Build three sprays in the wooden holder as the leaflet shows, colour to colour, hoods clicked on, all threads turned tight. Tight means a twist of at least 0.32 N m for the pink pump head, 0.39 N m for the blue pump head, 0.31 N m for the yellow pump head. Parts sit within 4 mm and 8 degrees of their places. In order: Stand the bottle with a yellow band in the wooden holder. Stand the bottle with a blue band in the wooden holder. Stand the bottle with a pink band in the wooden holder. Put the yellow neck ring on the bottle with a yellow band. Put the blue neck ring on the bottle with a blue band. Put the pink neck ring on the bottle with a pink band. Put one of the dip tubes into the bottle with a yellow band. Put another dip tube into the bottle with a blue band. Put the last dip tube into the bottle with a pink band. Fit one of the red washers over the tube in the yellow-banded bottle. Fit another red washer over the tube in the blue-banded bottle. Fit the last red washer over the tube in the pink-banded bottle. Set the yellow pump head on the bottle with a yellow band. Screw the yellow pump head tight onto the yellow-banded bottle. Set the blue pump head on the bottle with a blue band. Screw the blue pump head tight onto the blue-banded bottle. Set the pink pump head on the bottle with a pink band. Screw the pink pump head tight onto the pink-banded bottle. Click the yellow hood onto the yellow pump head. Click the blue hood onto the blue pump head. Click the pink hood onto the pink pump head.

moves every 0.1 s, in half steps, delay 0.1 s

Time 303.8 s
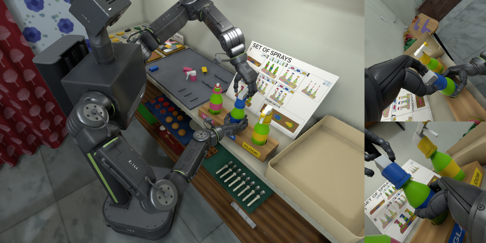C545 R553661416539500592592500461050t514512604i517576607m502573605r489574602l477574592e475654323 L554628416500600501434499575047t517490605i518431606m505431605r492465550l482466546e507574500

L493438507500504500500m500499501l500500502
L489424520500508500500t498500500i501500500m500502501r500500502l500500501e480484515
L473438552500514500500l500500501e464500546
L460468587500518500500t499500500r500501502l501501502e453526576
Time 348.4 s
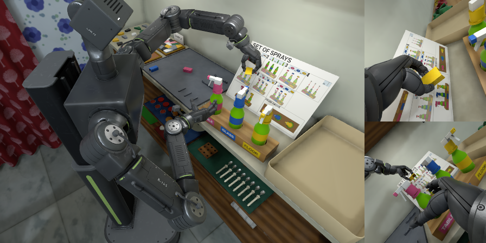C545 R517646424518500598598500482080t513489603i518589604m503589605r490590602l477585587e496659313 L571628451500600501407499537023t514480604i520444605m506444605r491464547l482465543e488589502

L525450379498516498500e563466432
L518450376500516498500e558464427
L510450375500516498500e554466425
L504452376500516498500e549468422
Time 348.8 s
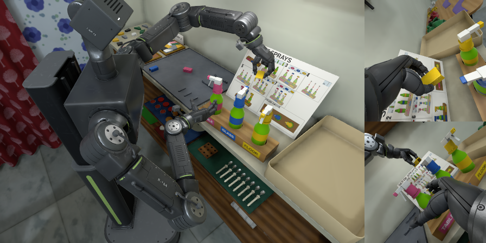C545 R517646424518500598598500482080t513489603i518589604m503589605r490590602l477585587e496659313 L575620430500600500411500546023t513480604i519444605m504444605r491464547l482465543e498583489

L500452375500516498500e545472421
L494454376500516498500e541474419
L491464374500516500500e538480416
L490482376500518500500e536488416
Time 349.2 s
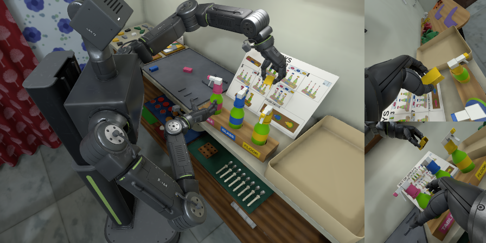C545 R517646424518500598598500482080t513489603i518589604m503589605r490590602l477585587e496659313 L575612408500600501416500555023t513480604i519444605m504444605r491464547l482465543e506578475

L491518396498518500500e531506435
L493550422498516498500
L496564458498510498500
L495560482500508498500
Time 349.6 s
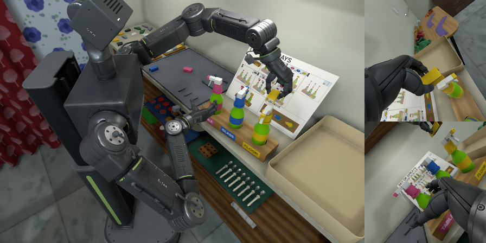C545 R517646424518500598598500482080t513489603i518589604m503589605r490590602l477585587e496659313 L574618392500600500422500563023t513480604i519444605m504444605r491464547l482465543e510580466

L497538496500504500500
hold
hold
hold
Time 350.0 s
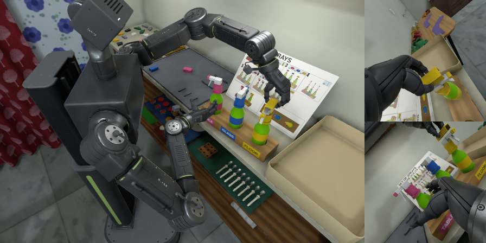C545 R517646424518500598598500482080t513489603i518589604m503589605r490590602l477585587e496659313 L574623392500600500423500564023t513480604i519444605m504444605r491464547l482465543e511582466

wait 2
L496500501
L496500503
hold
Lt501474491
hold
